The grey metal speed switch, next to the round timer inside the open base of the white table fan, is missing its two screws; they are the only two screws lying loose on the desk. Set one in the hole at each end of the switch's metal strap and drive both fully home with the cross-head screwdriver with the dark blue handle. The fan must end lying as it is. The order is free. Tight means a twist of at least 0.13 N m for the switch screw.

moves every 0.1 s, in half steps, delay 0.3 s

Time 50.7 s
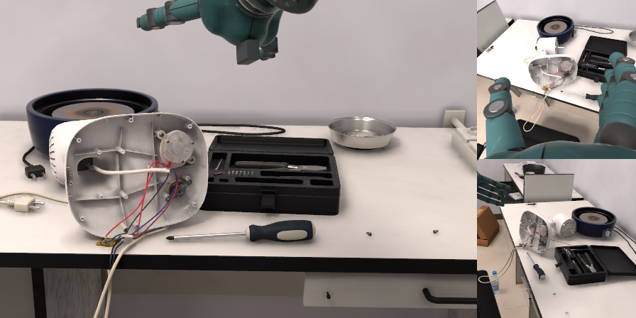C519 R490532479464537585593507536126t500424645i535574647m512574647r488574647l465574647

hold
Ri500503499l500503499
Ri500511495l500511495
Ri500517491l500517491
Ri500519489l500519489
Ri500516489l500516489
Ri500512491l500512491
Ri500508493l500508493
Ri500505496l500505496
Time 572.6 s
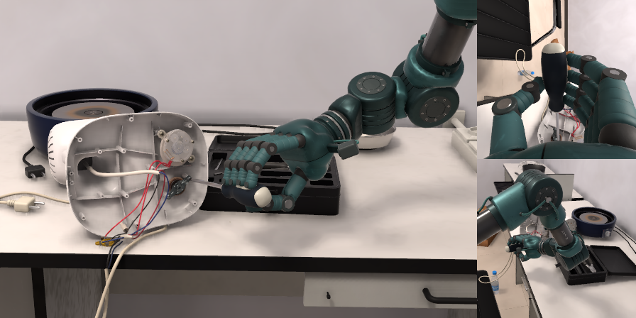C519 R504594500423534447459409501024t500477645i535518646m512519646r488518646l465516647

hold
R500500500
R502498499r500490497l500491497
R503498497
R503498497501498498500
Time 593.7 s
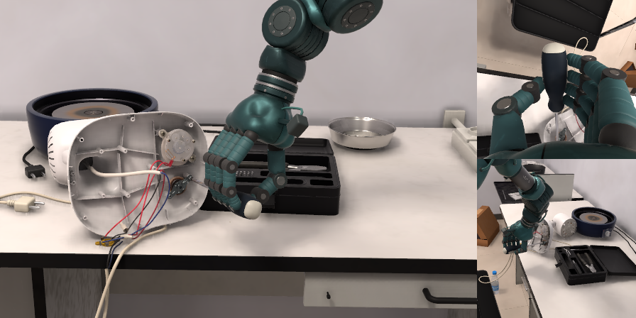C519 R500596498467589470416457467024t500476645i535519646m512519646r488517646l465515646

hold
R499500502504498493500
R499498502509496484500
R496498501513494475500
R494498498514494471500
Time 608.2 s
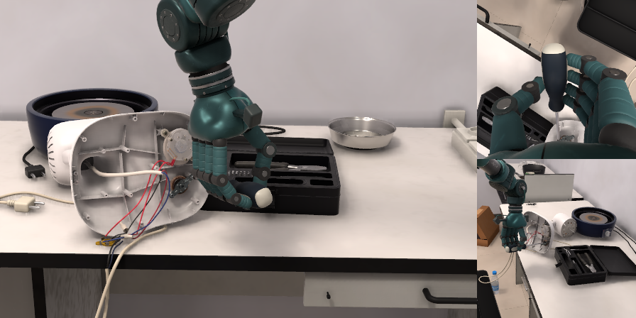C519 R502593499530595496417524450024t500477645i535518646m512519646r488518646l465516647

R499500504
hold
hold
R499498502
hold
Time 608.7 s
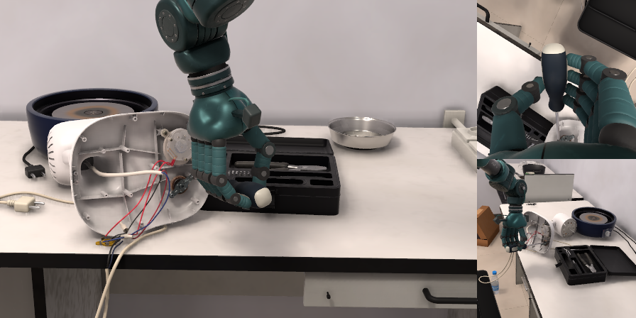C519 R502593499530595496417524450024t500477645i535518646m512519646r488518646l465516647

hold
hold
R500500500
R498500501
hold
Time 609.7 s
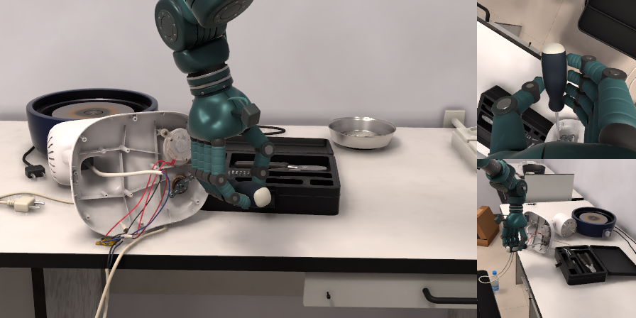C519 R502594500529596496416523451024t500477645i535519646m512519646r488518646l465516647

R501500504494502513500
R501500502492502512500
R501498504492504512500
R501498504492504512500
R501500502494502515500
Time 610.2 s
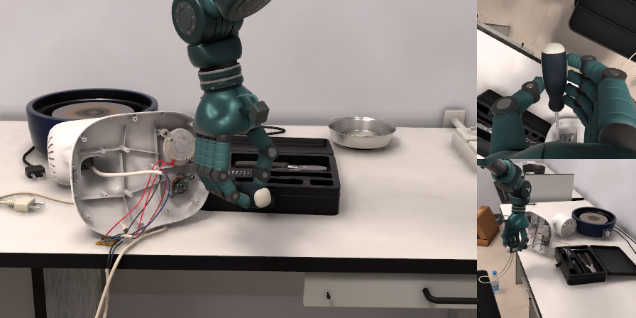C519 R502594500519598490414512451024t500477645i535519646m512519646r488518646l465516647

R501500502494502515500
R501500504492502512500
R501500502492504512500
R501500504492504514500
R501498502494502515500i500488496m500487495l500489495
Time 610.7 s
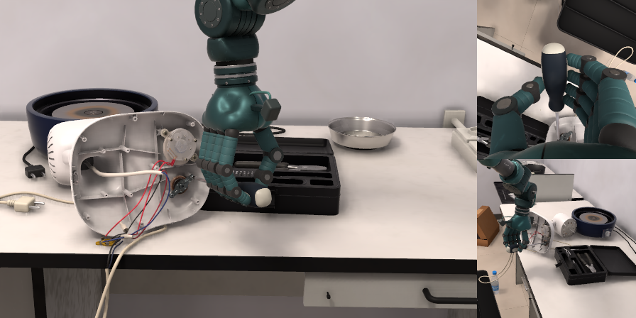C519 R502593500508598484412499453024t500477645i535519646m512519646r488518646l465516647

R501500502494502513500
R501500502492502512500
R501500504492502512500
R501500502494504513500
R501500502494504513500
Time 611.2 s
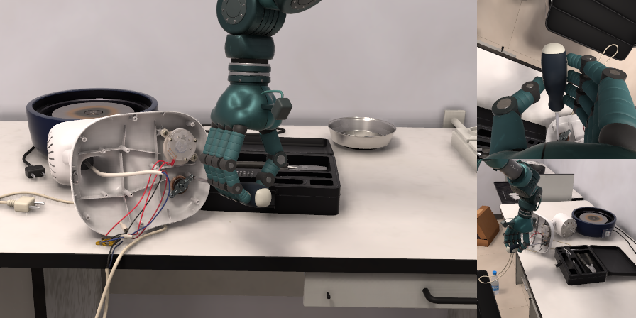C519 R503594500496597477411486456024t500477645i535519646m512519646r488518646l465516646

R501500502492502514500
R501500504492502514500
R501500504492504514500
R501500502492504514500
R501502502491502516500
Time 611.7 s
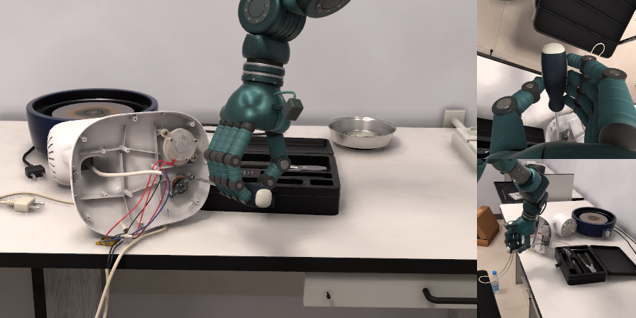C519 R503594500485595471413474459024t500477645i535519646m512519646r488518646l465516646

R503502503491502516500
R503500503491504518500
R501500502491504518500
R501502502491504518500
R501502502491504518500
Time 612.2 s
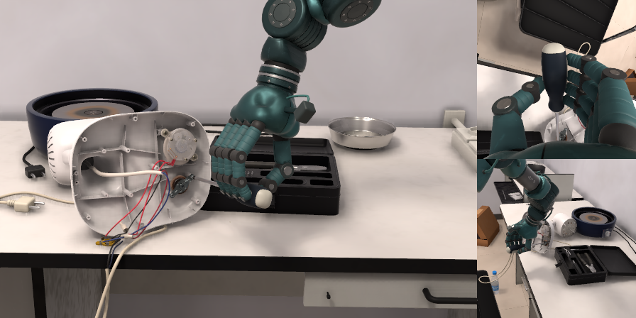C519 R503594501471589465416459464024t500477645i535519646m512519646r488518646l465516646

R503502503491504516500
R501500502494502515500
R501500502495502511500
hold
hold
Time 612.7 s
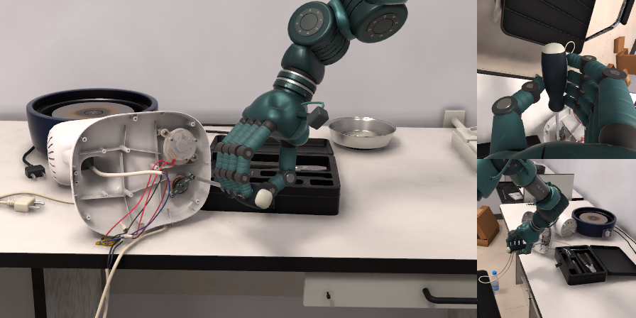C519 R504594501458581460422445470024t500477645i535519646m512519646r488518646l465516646

hold
R499500502499500504500
R501500502496502507500
R501500502495502511500
R501502502494502513500
R501504502492504514500
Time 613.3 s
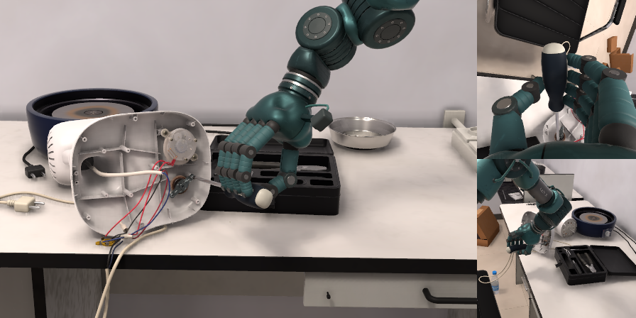C519 R504594501454579458424441472024t500477645i535519646m512519646r488518646l465516646

R501504502491504516500
R501502502491504516500
R501502502491504518500
R501502502491504518500
R501502502491504518500
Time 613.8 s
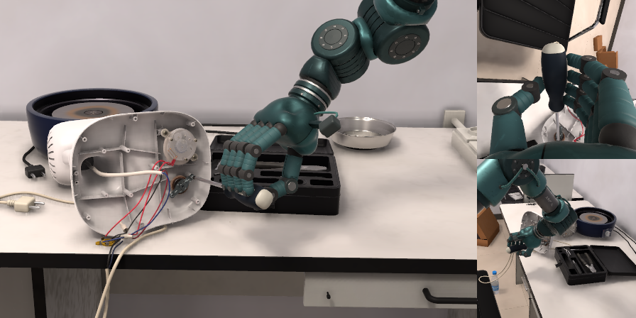C519 R504594501444570455431431478024t500477645i535519646m512519646r488518646l465516646

R501504502491504516500
R501504502491504516500
R501504502491504518500
R501502502491504518500
R501504502491504518500
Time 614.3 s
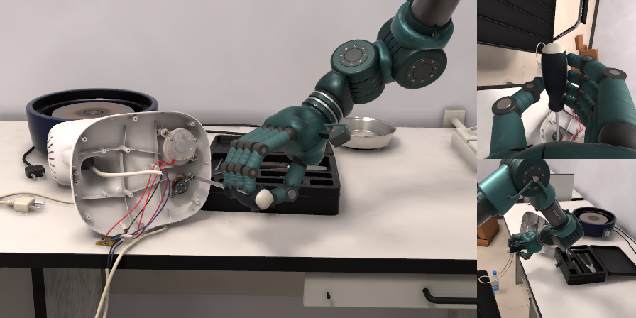C519 R504595501433557452442420487024t500477645i535519646m512519646r488518646l465516646

R501504502491504516500
R499504502491504516500
R501504502491504518500r500489496l500490497
R501504502491504518500
R501504502491504516500
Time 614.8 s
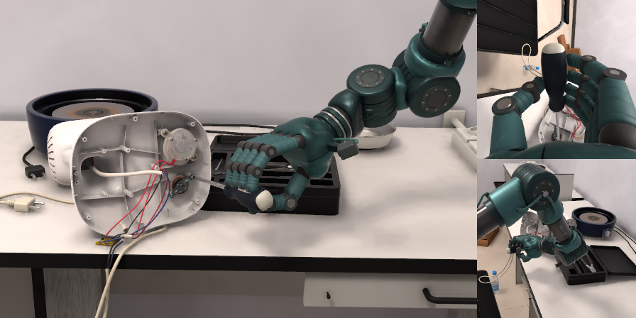C519 R505595501424542450454411495024t500477645i535518646m512519646r488518646l465516646

R499502502492502514500
R499502502492502514500
R499502502495502509500
hold
hold
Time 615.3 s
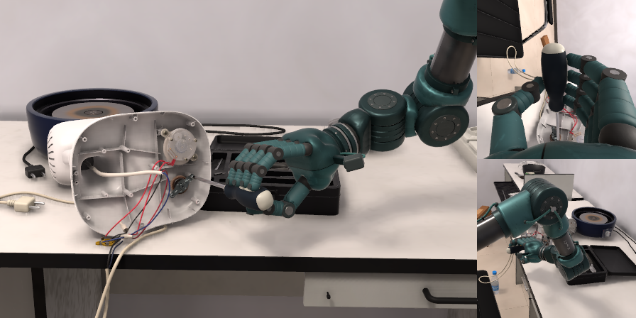C519 R505595501418527449467406503024t500477645i535519646m512519646r488518646l465516646

hold
R498500501503500497500
R498500501504498493500
R498498501507498491500
R498498501507498490500
R498498501508498488500
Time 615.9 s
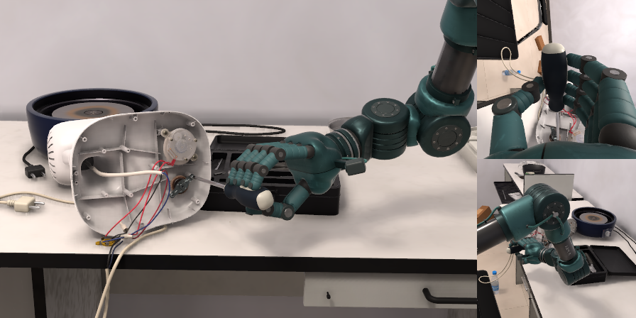C519 R505595501418526450468405503024t500477645i535519646m512519646r488518646l465516646

R498498501508498486500
R499498502508498486500
R498498501508496488500
R498498501508496488500
R498498501508498488500
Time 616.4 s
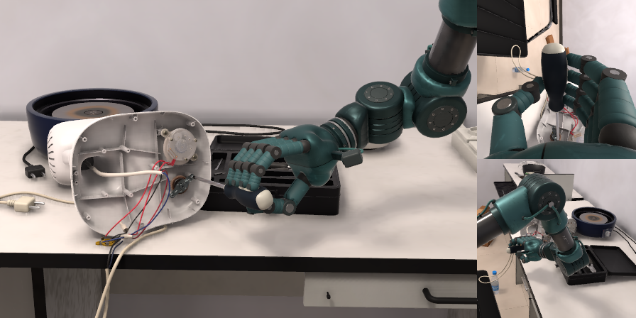C519 R505595501422537450459409498024t500477645i535519646m512519646r488518646l465516646

R498498501508498488500
R498498501508498486500
R498498501508498486500
R498498501508496488500
R498498501508496488500
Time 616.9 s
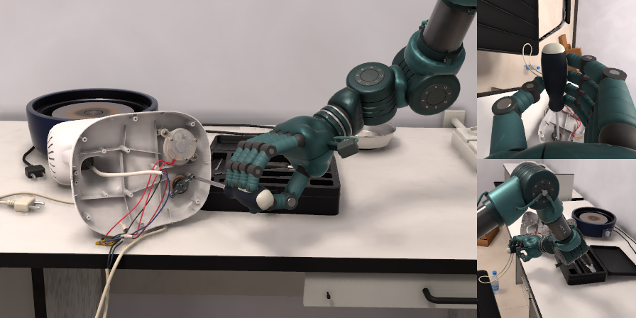C519 R505595501428548450449414491024t500477645i535519646m512519646r488518646l465516646

R498498501508498488500
R498498501508498488500
R498498501508498486500
R498498501508496486500
R496498501508496488500
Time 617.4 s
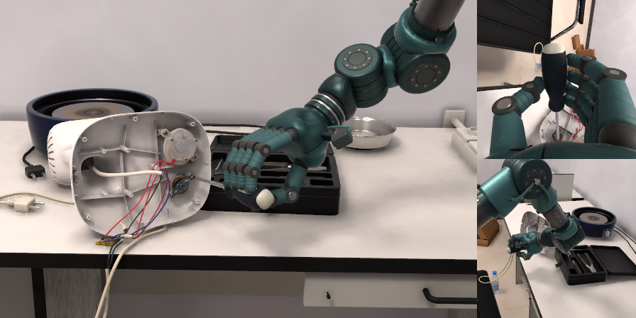C519 R504594501435560452439422485024t500477645i535519646m512519646r488518646l465516646

R496498501508498488500
R498498501508498488500
R498498501508498488500
R498498501505498489500
hold
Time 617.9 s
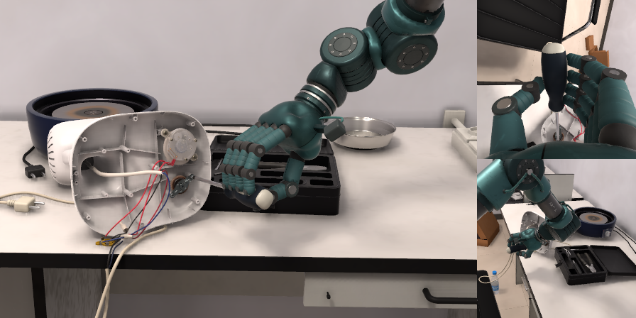C519 R504594501443569455432430479024t500477645i535519646m512519646r488518646l465516646

hold
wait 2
R500500500
R501500498
R501500496
R502498494
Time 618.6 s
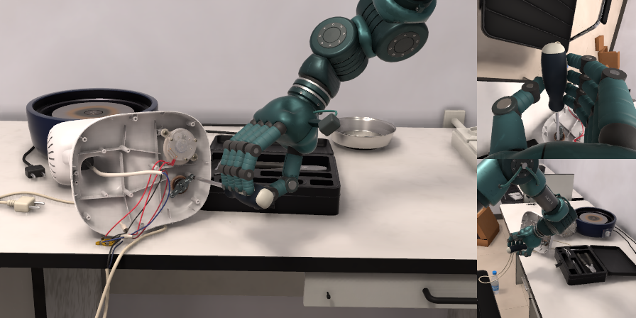C519 R504594501448573456428434476024t500477645i535518646m512519646r488518646l465516646

R502498494
R502498494
R502498494
hold
R501500498
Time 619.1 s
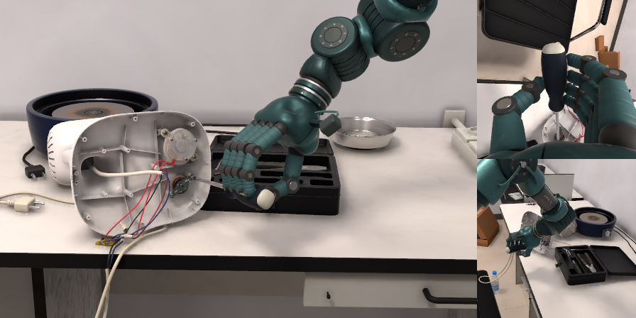C519 R505594500448573456428434476024t500477645i535518646m512519646r488518646l465516646

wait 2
R501500496
R502500494499500502500
R498502491
R494506490499500502500
R489510489
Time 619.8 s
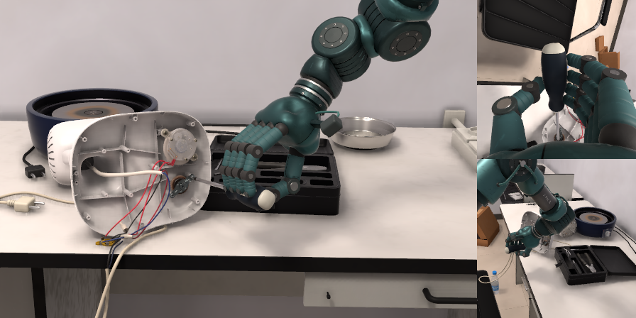C519 R505594499448573456428434476024t500477645i535518646m512519646r488518646l465516646

R486514490499500502500
R482514489
R482516489
R482516491499500502500
R483514493
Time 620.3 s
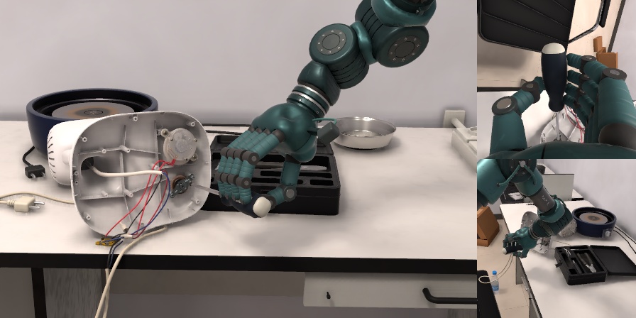C519 R502597496446572456430433477024t500477645i535518646m512519646r488518646l465516646

R485512496499502502500
R488510499499502502500
R493506504
R496504507499500502500
R496502507
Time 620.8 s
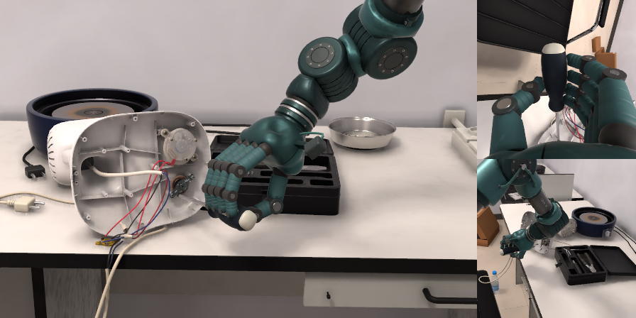C519 R498600494445571455430432478024t500477645i535518646m512519646r488518646l465516646

R498502508499500502500
R498500506
hold
hold
hold
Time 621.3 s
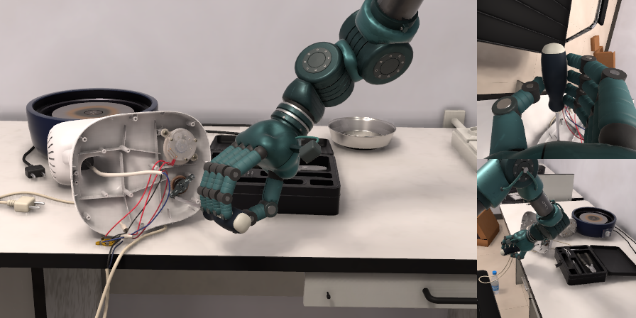C519 R497601496444570455431431478024t500477645i535518646m512519646r488518646l465516646

R499500502
R498500506
R498502508
R498502508
R498500506
hold
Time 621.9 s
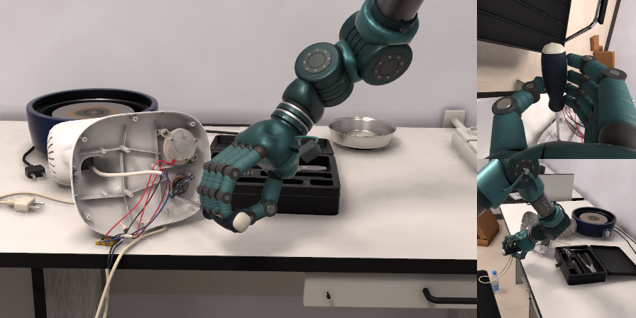C519 R496601497444570455431431478024t500477645i535518646m512519646r488518646l465516646

R499500502
R499500502
R499500502
hold
hold
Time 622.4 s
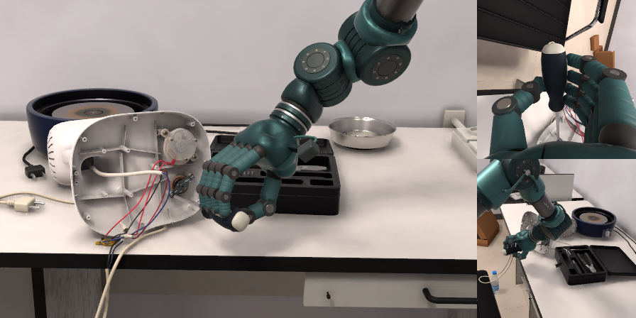C519 R496601498444570455431431478024t500477645i535518646m512519646r488518646l465516646

R499500502
hold
R499500504
hold
hold
R499500504501500498500
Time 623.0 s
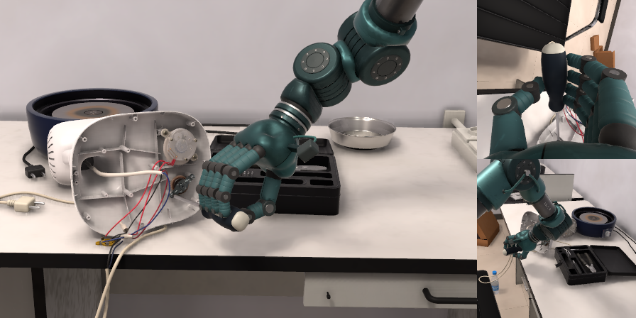C519 R496601498444570455431431478024t500477645i535519646m512519646r488518646l465516646

R499498504504500495500
R497498503505498491500
R497498503507498490500
R497498503508498488500
R497498503508498488500
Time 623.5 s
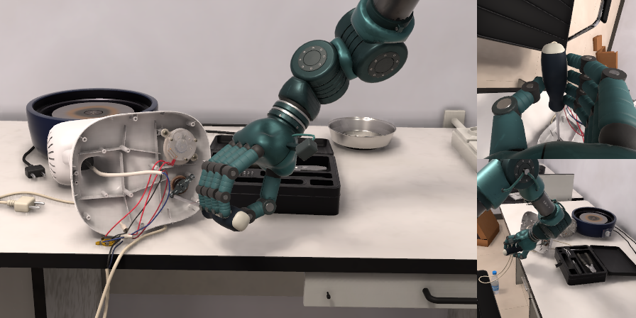C519 R496601498448573456429434476024t500477645i535519646m512519646r488518646l465516647

R495498503508498488500
R495498503508498488500
R495498503508498488500
R497498503508498488500
R497498503508498488500
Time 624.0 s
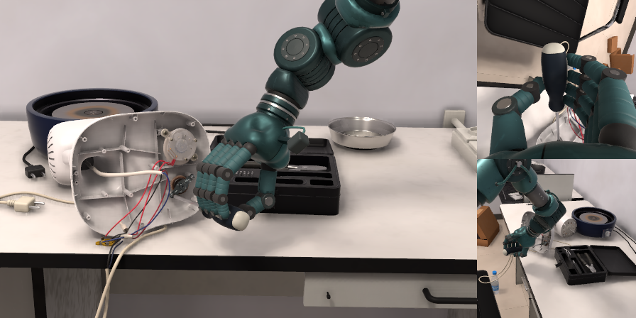C519 R496601498457581460422444470024t500477645i535519646m512519646r488518646l465516647

R497498503507498490500
R496498501507498490500
R496500501508498488500
R495500503508498486500
R495498503509498484500
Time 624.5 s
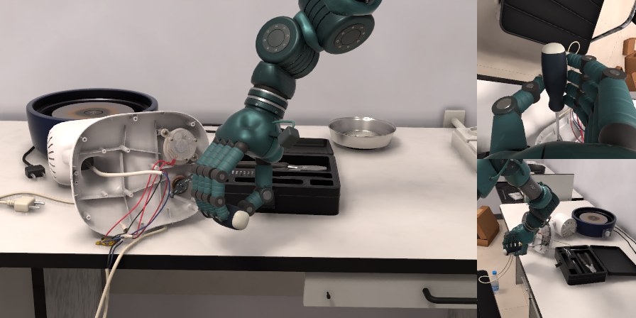C519 R495601498467587464418455465024t500477645i535519646m512519646r488518646l465516647

R497498503509498484500
R495498503509496482500
R495498503511496482500
R496498501511496484500
R496498501511498484500
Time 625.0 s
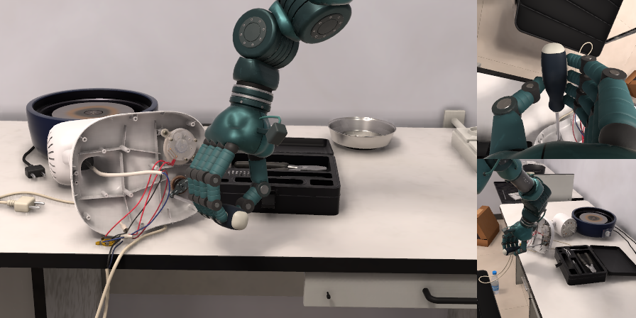C519 R495601498481593470413470460024t500477645i535518646m512519646r488518646l465516646

R496500501511498482500
R496498501512496480500
R496498501512496478500
R494498500512496478500
R494498500512496478500l500489496
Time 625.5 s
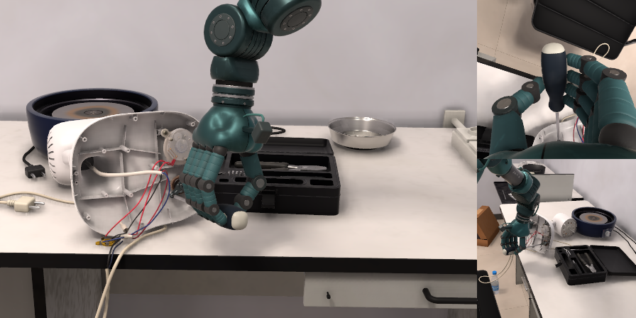C519 R495601498498598479411489455024t500477645i535518646m512519646r488518646l465516646

R494500500512496478500
R496500501512496478500
R496500501512496478500
R494500500515496477500
R494502500515496477500
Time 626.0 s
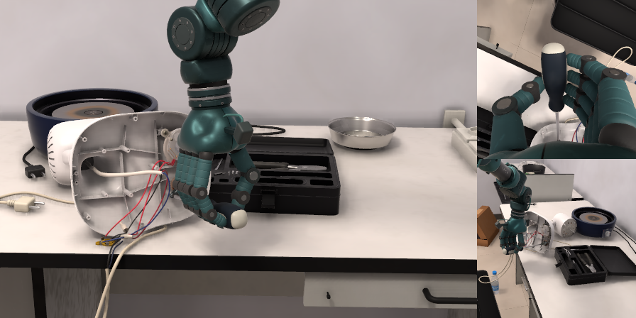C519 R494601497515598487413507452024t500477645i535518646m512519646r488518646l465516646

R494502500512496478500
R496500501511496482500
R496500501509496484500
R498500501
hold
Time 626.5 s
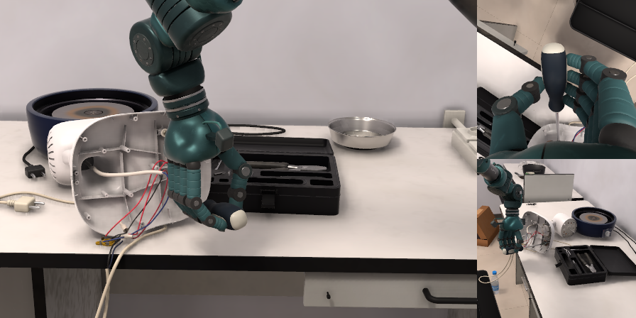C519 R493600497534594499418529450024t500476645i535518646m512519645r488518646l465516646

R499498502502500499500
hold
hold
hold
R500500500
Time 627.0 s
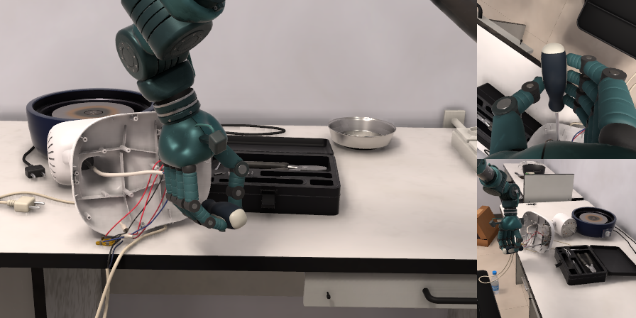C519 R493601497537593500419532451024t500476645i535518646m512519645r488518646l465516646

hold
R501498498
R504498495
R504498493
R502498494
R501498496
hold
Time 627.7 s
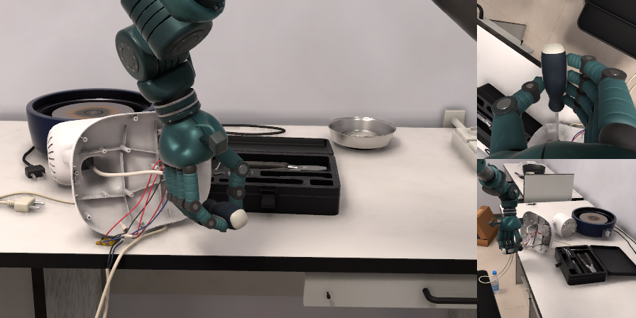C519 R494600496537593500419532450024t500477645i535518646m512519646r488518646l465516646

R501500498
hold
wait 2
R501500502494502513500
R503500505487504525500
R507498504483506531500
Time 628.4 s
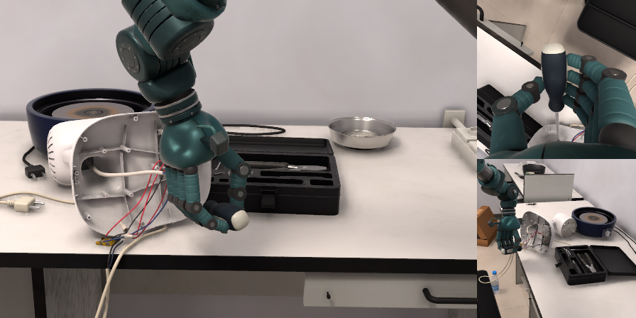C519 R494600495537593500419532451024t500477645i535518646m512519646r488518646l465516646

R505496504483506531500
R505498504483508533500
R505498504481508532500
R506500502481506532500
R505498504483506533500
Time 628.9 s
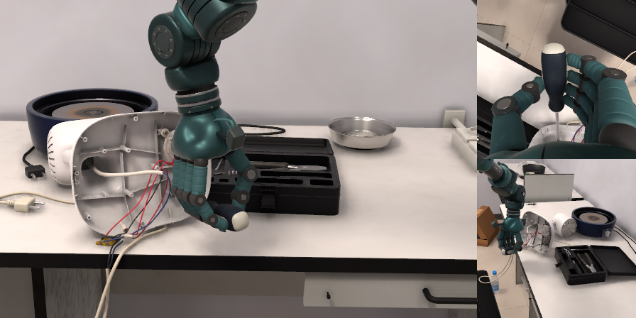C519 R495600496516598489413509452024t500477645i535518646m512519646r488518646l465516646

R505500504483506531500
R505500504481506530500
R506502502481506532500
R505500504483508533500
R505502504483508533500
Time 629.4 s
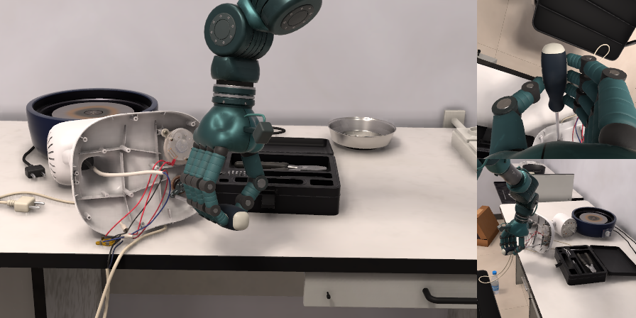C519 R495601496486595472413475458024t500476645i535518646m512519646r488518646l465516646

R505502504481506532500
R505502504481506532500
R505502504483506533500
R506504502483506531500
R506506502483506531500
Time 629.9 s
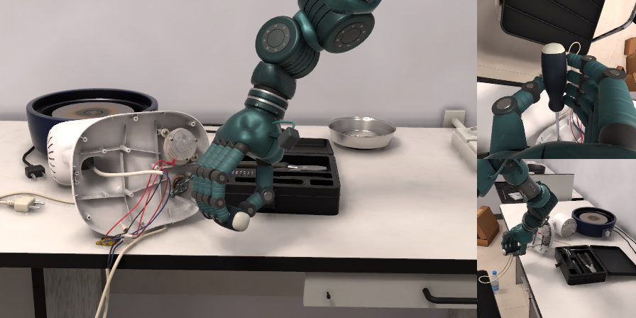C519 R496601497461583461421448469024t500476645i535518646m512519646r488518646l465516646

R504506501483508531500
R504504501483508533500
R504504501481506532500
R503504503481506530500
R503506503483506531500
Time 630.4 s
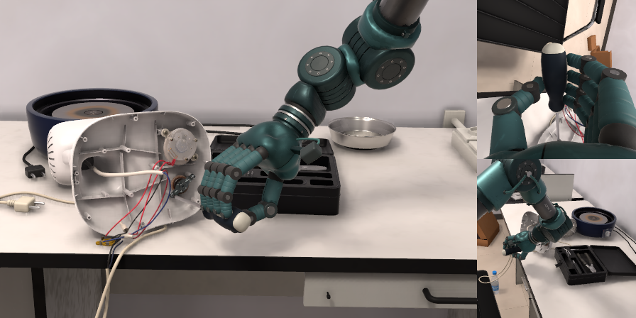C519 R496601497438563453437425482024t500476645i535518646m512519646r488518646l465516646

R504506501483506531500
R502506501483506531500
R502506501484506529500
R502504501490504520500
hold
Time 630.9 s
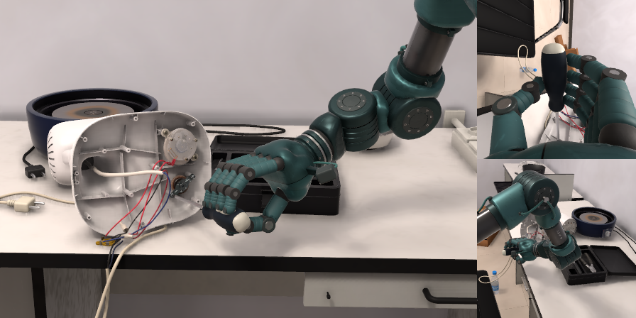C519 R497602498422536450459409498024t500476645i535518646m512519646r488518646l465516646

hold
hold
hold
hold
R499500502
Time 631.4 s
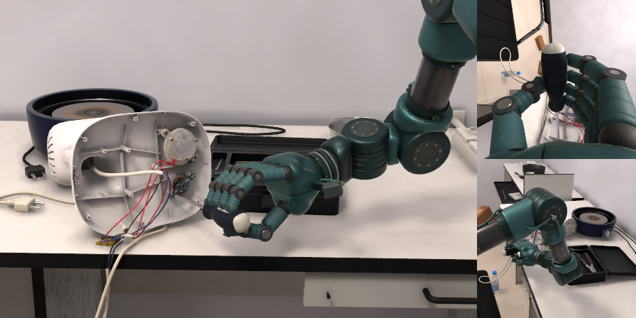C519 R497602498417524450470405504024t500476645i535518646m512519646r488518646l465516646

hold
R499500502
R499500502
hold
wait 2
R499500502
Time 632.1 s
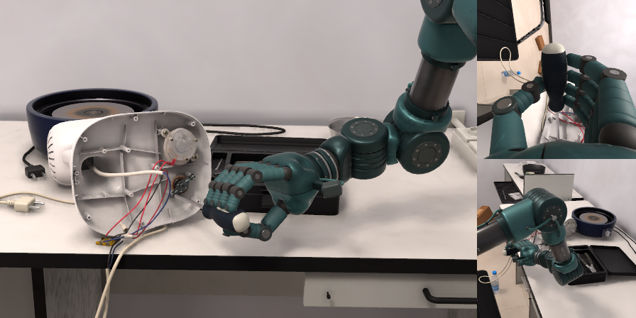C519 R497602498417524450470405504024t500476645i535518646m512519646r488518646l465516646

hold
R499500502
R499500504
R497500503501500496500
R497500503505498491500
R499498502508498488500
R499498502508498488500
R497498503508498488500
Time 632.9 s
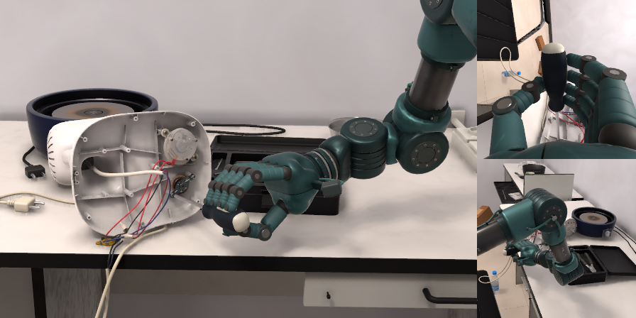C519 R497602498418527449467406503024t500476645i535518646m512519645r488518646l465516646

R497498503509498484500
R497496503512496480500
R497494503512496478500
R497496503513496477500
R498496501513496477500
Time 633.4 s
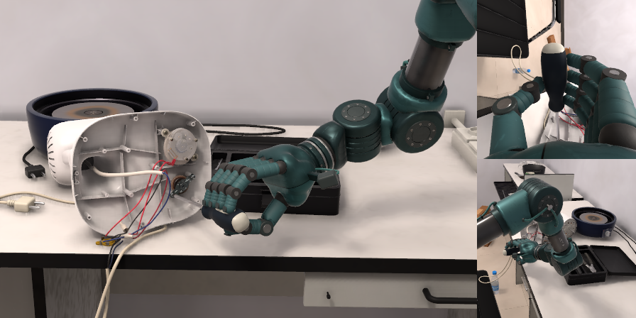C519 R497602498422538450457410497024t500476645i535518646m512519645r488518646l465516646

R496496501513496477500
R497496503513494477500
R497496503513494477500
R496496501515496475500
R496496501515496475500
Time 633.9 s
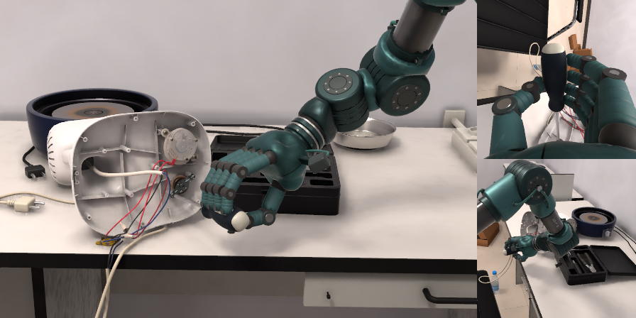C519 R496602498434558452441420486024t500476645i535518646m512519645r488518646l465516646

R496496501513496477500
R496498501513496477500
R496496501515496477500
R496496501515494475500
R496496501513494475500
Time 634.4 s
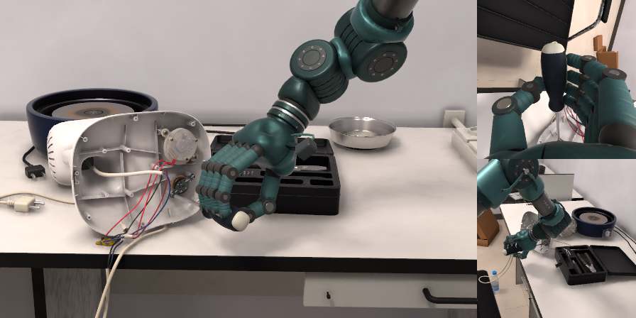C519 R496601498449574457427436475024t500476645i535518646m512519645r488518646l465516646

R496498501513496477500
R496498501513496477500
R496498501515494477500
R496496501515494477500
R496496501513496477500
